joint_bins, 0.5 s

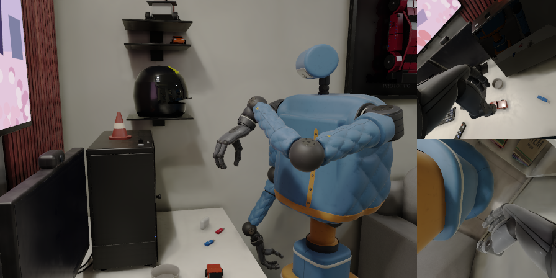R joints -15 12 -3 50 29 -65 10, -14 -275 532, -84 41 -34, 31 -15 -94, 35, tips 17 21 124, 26 72 125, 6 72 124, -15 73 121. L joints 79 3 -69 111 43 -115 82, 422 -59 1124, -1 0 -100, -100 8 1, 43, tips 17 -17 124, 26 -77 125, 6 -77 125, -15 -77 121. Torso joints 427. Camera 1023 883 1386, -48 -86 -16, -87 48 0

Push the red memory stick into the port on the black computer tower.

125 128 129 137 128 126 130 94 128 128 128 128 128 128 128 128 128 128 128 128 137 128 126 132 135 126 135 116 128 128 128 128 128 128 128 128 128 128 128 128 99
